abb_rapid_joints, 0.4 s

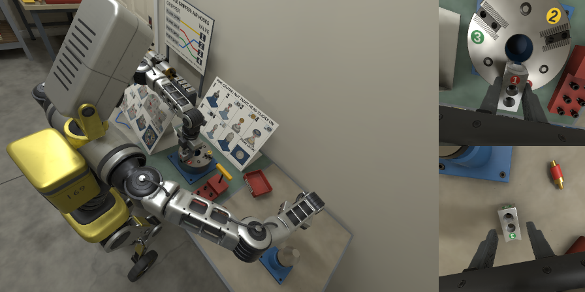R joints 96 77 -109 60 -82 80 -29, 400 -614 66, 0 0 -100, -19 98 0, 46. L joints 98 -7 -97 90 98 -82 -94, 334 -119 115, 0 0 -100, -16 -99 0, 31. Torso joints 428. Base. Camera -83 -444 820, 60 27 -75, 62 -76 21
T_ROB_R: MoveAbsJ [96.1,76.7,-108.9,59.6,-82.2,79.8,-29.3], vmax, fine, tool0;
T_ROB_R: g_MoveTo 46.5;
T_ROB_L: MoveAbsJ [97.8,-6.8,-96.6,89.6,97.7,-82.5,-93.8], vmax, fine, tool0;
T_ROB_L: g_MoveTo 30.9;
Set_torso [427.6];
Set_base [0.0,0.0,0.0];

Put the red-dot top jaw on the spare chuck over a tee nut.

T_ROB_L: MoveAbsJ [96.9,-6.8,-96.9,88.8,97.8,-82.4,-94.6], vmax, fine, tool0;
T_ROB_L: g_MoveTo 0.3;
Set_base [-0.1,0.0,0.0];
